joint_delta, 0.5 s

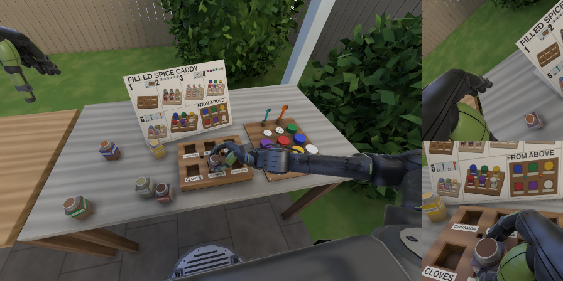R joints 50 62 -82 127 20 -34 108, 408 -91 69, 2 70 -71, 100 -3 -1, 43, tips 15 17 124, 24 75 125, 7 76 125, -10 43 56, -22 42 51. L joints 96 57 -58 99 75 -98 37, 506 303 374, 0 0 -100, -100 0 0, 96, tips 15 12 123, 21 -106 124, 4 -106 125, -13 -107 122, -28 -104 102. Torso joints 455. Base. Head -11 50. Camera 99 -14 571, 63 -12 -77, -19 -98 0

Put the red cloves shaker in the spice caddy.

R570471487556543386499522t500489500i500512500m500512500r500499507l501498506 L499501500500500501500500 B500500500 E501500
